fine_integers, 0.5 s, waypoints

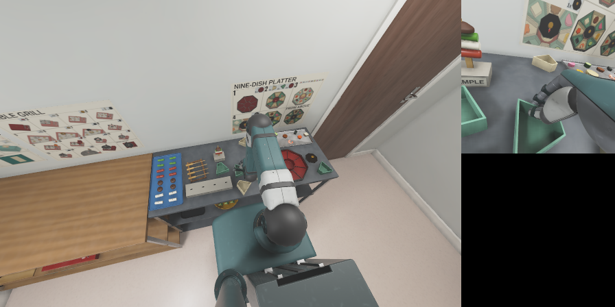R 527 -13 30, 30 33 -89, 82 -56 7, 0, tips 15 41 124, 21 53 125, 4 54 125. Base. Camera 10 159 985, 55 -11 -83, -20 -98 0
52725,-1341,2973,-25666,-13853,-6525,0,1531,4098,12392,2084,5311,12491,382,5425,12481,0,0,0

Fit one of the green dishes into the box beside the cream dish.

52761,-1330,4133,-25676,-13698,-6620,0,1841,6784,10998,1925,3521,11581,500,4453,11966,0,0,-3
